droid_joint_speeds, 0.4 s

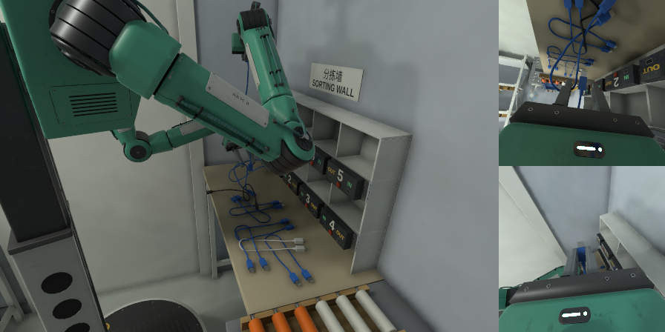R joints 52 18 -40 120 52 -72 12, 557 59 562, 44 79 -42, 87 -49 0, 15. L joints 15 4 -15 93 53 -91 107, 536 22 181, -3 -74 -68, 99 -9 5, 38. Torso joints 861. Base. Camera 0 -775 605, 51 75 -42, 83 -56 1

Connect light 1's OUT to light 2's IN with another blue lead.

[0.00, 0.00, 0.00, 0.00, 0.00, 0.00, 0.00, 1.00, -0.01, -0.04, -0.03, -0.04, -0.05, 0.06, -0.01, 0.65, 0.000, 0.000, 0.000, 0.000]
